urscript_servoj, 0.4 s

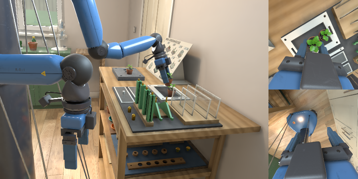R joints 7 -34 131 0 -96 -7, 225 -235 45, 0 0 -100, 0 -100 0, 94. L joints 31 10 95 20 -90 -51, 524 397 86, 39 -16 -91, -38 -92 0, 43. Torso joints 831. Base. Camera 374 -694 393, -2 94 -33, 100 5 8
servoj([0.1292, -0.5984, 2.2802, -0.0007, -1.6812, -0.1296]) # right
rq_move(0) # right
servoj([0.5476, 0.1808, 1.6591, 0.3502, -1.5730, -0.8909]) # left
rq_move(139) # left
set_torso([0.831])
set_base([0.000, 0.000, 0.0000])

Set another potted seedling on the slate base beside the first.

servoj([0.1277, -0.5990, 2.2808, -0.0008, -1.6809, -0.1281]) # right
servoj([0.6151, 0.2126, 1.7443, 0.3723, -1.7065, -0.9089]) # left
rq_move(147) # left
set_base([0.000, 0.000, 0.0002])
